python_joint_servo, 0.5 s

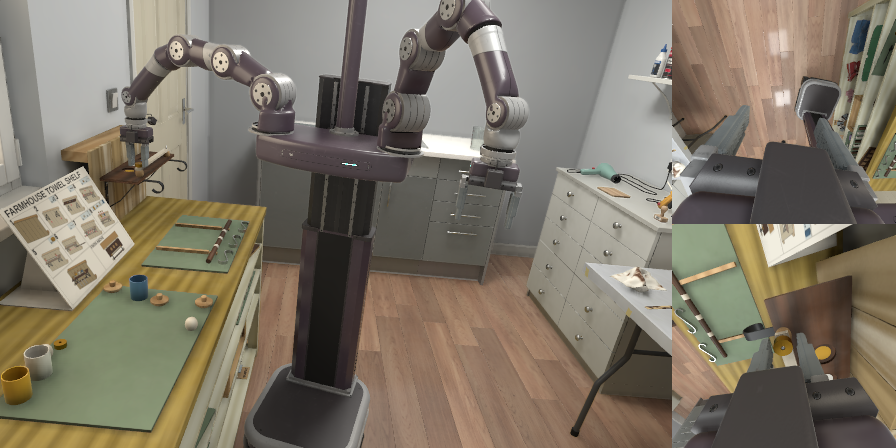R joints 100 65 8 61 0 46 -111, -36 -705 263, 0 0 -100, 18 -98 0, 37. L joints 39 11 32 99 0 38 -39, 337 414 405, 0 0 -100, 0 -100 0, 94. Torso joints 926. Base. Camera 1365 313 739, -91 -20 -37, -25 96 10
right.servo_j([1.752, 1.136, 0.134, 1.070, -0.006, 0.804, -1.932])
right.gripper.move(0.037)
left.servo_j([0.684, 0.189, 0.554, 1.729, -0.001, 0.669, -0.683])
left.gripper.move(0.094)
torso.move(0.926)
base.move(0.000, 0.000, 0.000)

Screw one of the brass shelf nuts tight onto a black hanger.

right.servo_j([1.754, 1.132, 0.144, 1.064, -0.004, 0.809, -2.880])
